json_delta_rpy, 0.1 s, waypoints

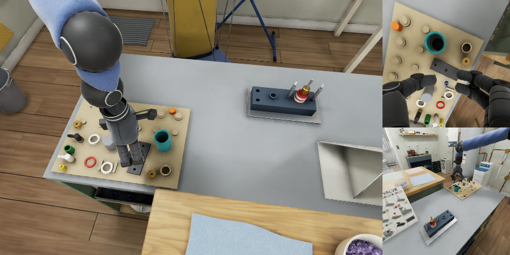R 906 -455 107, 0 0 -100, 100 -10 0, 38, tips 0 -31 158, 15 29 160, -15 30 160. Base. Camera 1214 -357 704, -47 11 -88, 26 96 -2

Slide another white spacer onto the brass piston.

{"arm": {"position": {"x": 3.5, "y": -63.1, "z": -10.0}, "rotation": {"roll": -0.1, "pitch": -0.1, "yaw": -17.0}, "thumb": {"thumb_x": 0.0, "thumb_y": 0.0, "thumb_z": 0.1}, "index": {"index_x": 0.0, "index_y": -0.5, "index_z": -0.1}, "middle": {"middle_x": 0.0, "middle_y": -0.4, "middle_z": -0.1}}}
